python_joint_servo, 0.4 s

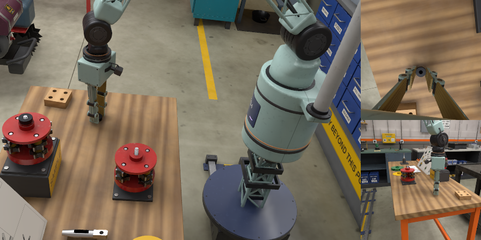R joints -12 45 108 0 27 -148, 758 160 29, 0 0 -100, 35 94 0, 34. Torso joints 164. Camera 615 1255 924, -11 -77 -63, -99 4 13
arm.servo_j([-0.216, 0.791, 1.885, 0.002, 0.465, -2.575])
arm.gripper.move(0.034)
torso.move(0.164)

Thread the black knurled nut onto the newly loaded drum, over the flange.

arm.servo_j([-0.272, 0.720, 1.906, 0.005, 0.510, -2.638])
arm.gripper.move(0.000)
